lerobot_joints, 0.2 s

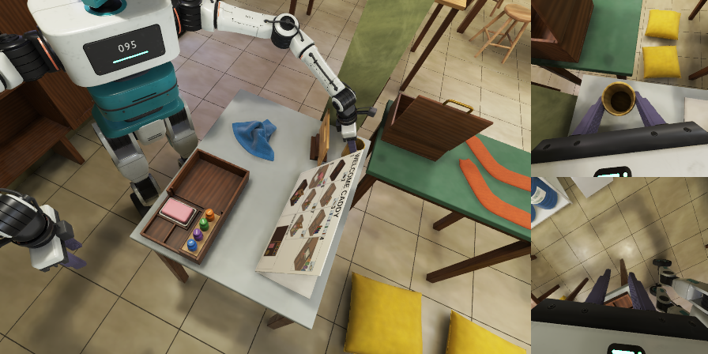R joints 104 57 -107 88 -82 86 -53, 499 -361 173, -1 0 -100, -99 14 1, 42. L joints 86 52 -111 48 82 -51 51, 618 611 67, 33 33 -88, 71 -70 0, 66. Torso joints 388. Base. Camera 897 -152 935, -36 37 -86, 59 80 10
{"right_j1.pos": 104.1, "right_j2.pos": 56.9, "right_j3.pos": -106.6, "right_j4.pos": 87.9, "right_j5.pos": -82.2, "right_j6.pos": 86.1, "right_j7.pos": -52.6, "right_grip.pos": 33, "left_j1.pos": 86.1, "left_j2.pos": 52.5, "left_j3.pos": -111.0, "left_j4.pos": 48.5, "left_j5.pos": 82.0, "left_j6.pos": -50.5, "left_j7.pos": 50.9, "left_grip.pos": 52, "t1.pos": 387.8, "forward.pos": 0.0, "left.pos": 0.0, "turn_left.pos": 0.0}

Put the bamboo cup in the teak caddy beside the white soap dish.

{"right_j1.pos": 104.1, "right_j2.pos": 57.0, "right_j3.pos": -106.6, "right_j4.pos": 88.0, "right_j5.pos": -82.2, "right_j6.pos": 86.1, "right_j7.pos": -52.6, "right_grip.pos": 33, "left_j1.pos": 88.9, "left_j2.pos": 54.3, "left_j3.pos": -110.3, "left_j4.pos": 51.3, "left_j5.pos": 81.1, "left_j6.pos": -53.1, "left_j7.pos": 49.9, "left_grip.pos": 48, "t1.pos": 387.9, "forward.pos": 0.0, "left.pos": 0.0, "turn_left.pos": 0.0}
